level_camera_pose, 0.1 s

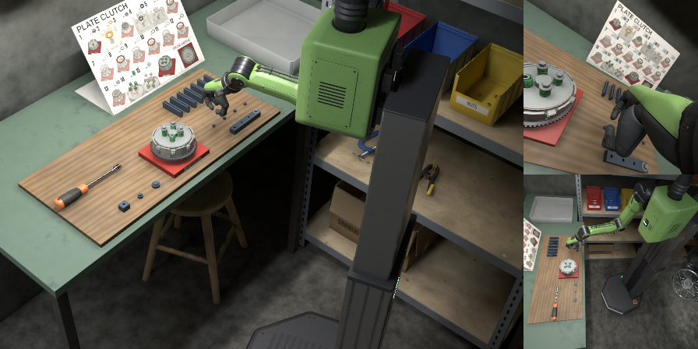R -88 1359 1699, 1 100 -2, -65 2 76, 5, tips 18 33 106, 18 61 108, 6 44 74, -10 40 66. Base. Camera 2317, 3 69 73, 100 -4 0
R478840675501600498435502576005t500500500i500500500m500500500r500500500 B500500500

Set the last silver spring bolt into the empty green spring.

R488843683500600498447502585004i500499500
